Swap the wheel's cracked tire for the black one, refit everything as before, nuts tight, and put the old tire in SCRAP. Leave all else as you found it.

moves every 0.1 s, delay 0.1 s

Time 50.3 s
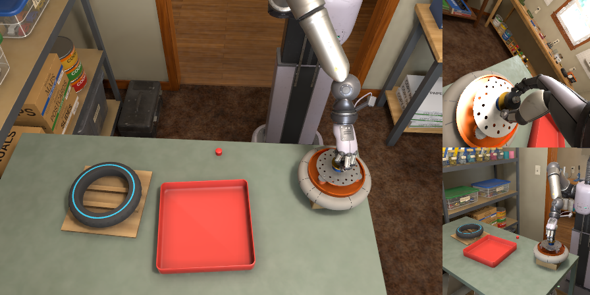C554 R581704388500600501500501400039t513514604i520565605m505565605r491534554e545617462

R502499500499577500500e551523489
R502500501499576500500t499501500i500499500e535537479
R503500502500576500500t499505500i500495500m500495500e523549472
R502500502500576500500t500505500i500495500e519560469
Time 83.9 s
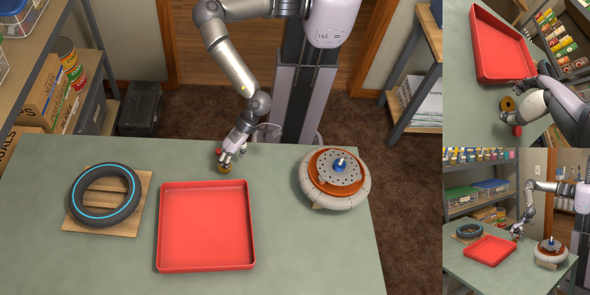C554 R510727402500600500425500434045t513511604i520568605m505569605r492534555e489653477

R575459485500466500500t499500500i500499500e516481484
R576459485500466500500t500499500
R577460485501466500500
R577461485500466500500t500499500
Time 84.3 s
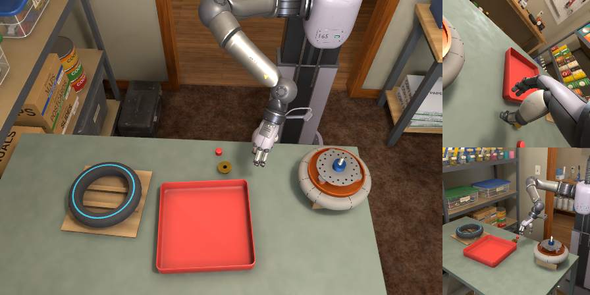C554 R533714397500600500454500411043t513511604i520567605m505568605r492534555e494647472

R577462485500465500500e528482478
R578462485500465499500e530485478
R577463485500466499500e532488477
R574466486500468499500e534490477
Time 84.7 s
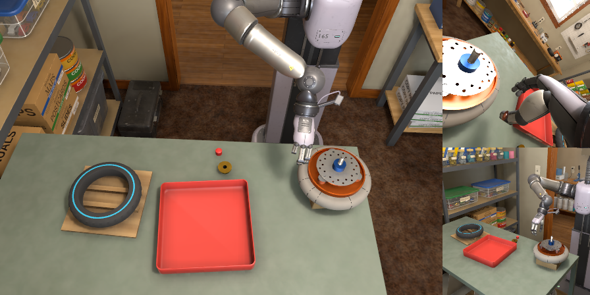C554 R557702392499600500490500401044t513511604i520567605m505568605r492534555e503641465

R568471487500471500500e533493479
R553481490500477500500
R537491494500484500500
R521500497
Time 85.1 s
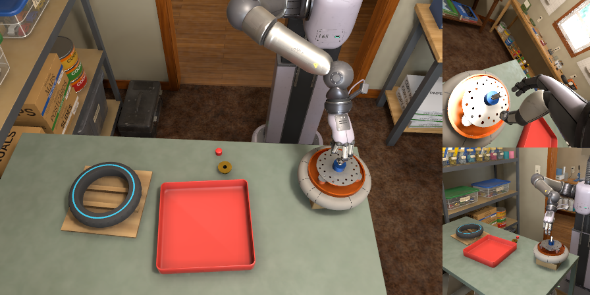C554 R577694388499600501520501402044t513511604i520567605m505568605r492534555e513638458

R510505499
R504506500
R501505500
hold
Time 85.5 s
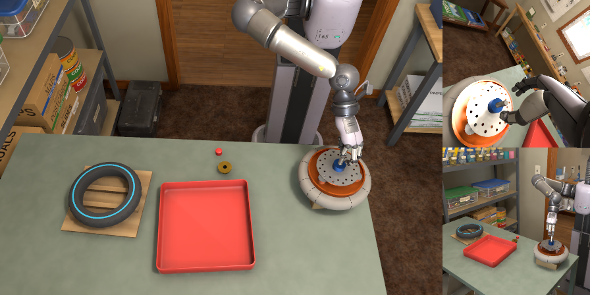C554 R581695388500600501525501403044t513511604i520567605m505568605r492534555e516639456

R501501501
hold
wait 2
R501514501
R500528501
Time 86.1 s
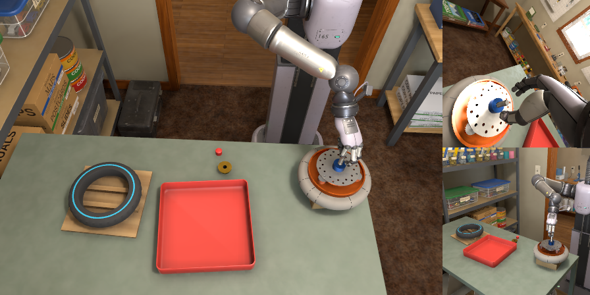C554 R581696388500600500525501403044t513511604i520567605m505568605r492534555e516639456

R500539501
R500539500e500518493
R501528500
hold
